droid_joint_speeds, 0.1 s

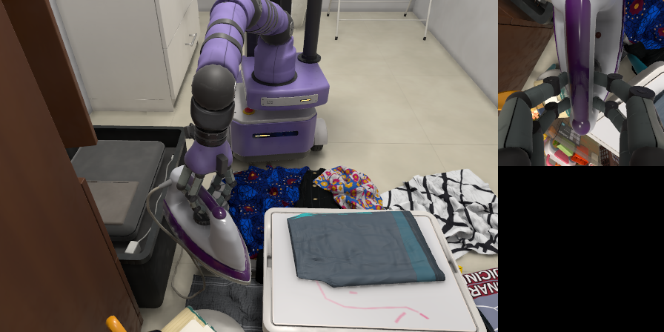R joints 26 59 23 44 -27 74 -130, 710 -244 453, 8 -14 -99, -51 84 -16, 23, tips 19 -20 146, 18 20 146, -18 20 146, -18 -20 146. Torso joints 16. Camera 1252 -198 1005, -76 6 -65, 10 100 -1

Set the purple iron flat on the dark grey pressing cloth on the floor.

[0.23, 0.21, 0.49, 0.29, -0.57, -0.34, 0.10, 0.93, 0.000, 0.000, 0.000, 0.000, 0.000, 0.000, 0.000, 0.000, 0.000, 0.000, 0.000, 0.000, -0.003]
